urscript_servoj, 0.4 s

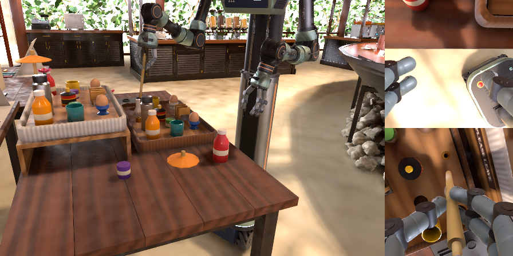R joints 16 1 102 1 -107 45, 531 -243 1037, 21 -1 -98, 69 -70 16, 1, tips 0 -10 145, 12 9 147, -12 7 147. L joints -11 9 112 17 -83 63, 418 239 924, 27 -16 -95, -50 -86 0, 70, tips 0 44 145, 12 -43 147, -12 -43 147. Torso joints 890. Base. Camera 1383 746 1259, -72 -59 -37, -64 77 3
servoj([0.2867, 0.0255, 1.7868, 0.0193, -1.8614, 0.7832]) # right
rq_move(253) # right
set_thumb([0.000, -0.010, 0.145]) # right
set_index([0.012, 0.009, 0.147]) # right
set_middle([-0.012, 0.007, 0.147]) # right
servoj([-0.1992, 0.1486, 1.9480, 0.2914, -1.4547, 1.1005]) # left
rq_move(114) # left
set_thumb([0.000, 0.044, 0.145]) # left
set_index([0.012, -0.043, 0.147]) # left
set_middle([-0.012, -0.043, 0.147]) # left
set_torso([0.890])
set_base([0.000, 0.000, 0.0000])

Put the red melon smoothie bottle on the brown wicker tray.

servoj([0.2892, 0.0325, 1.7803, 0.0290, -1.8574, 0.7858]) # right
rq_move(255) # right
set_thumb([0.000, -0.007, 0.144]) # right
set_index([0.012, 0.005, 0.145]) # right
set_middle([-0.012, 0.005, 0.146]) # right
servoj([-0.1941, 0.1400, 1.9444, 0.2815, -1.4587, 1.0974]) # left
set_base([-0.005, 0.014, 0.0386])
